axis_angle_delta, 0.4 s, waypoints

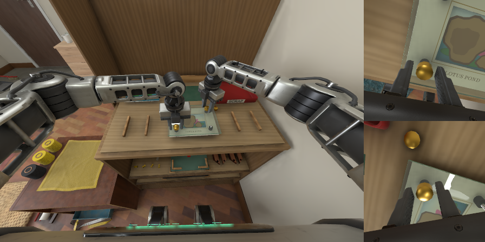R 545 -134 851, 0 0 -100, -84 -55 0, 36. L 430 17 851, 0 0 -100, 7 -100 0, 36. Base. Camera 116 -1 1273, 63 -1 -78, -2 -100 0

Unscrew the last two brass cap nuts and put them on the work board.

right position: 0.0 0.0 0.0; rotation: 0.00 0.00 -1.00 53.7
left position: 0.0 0.0 0.0; rotation: 0.00 0.00 -1.00 54.2
base: 0.0 0.0 0.0
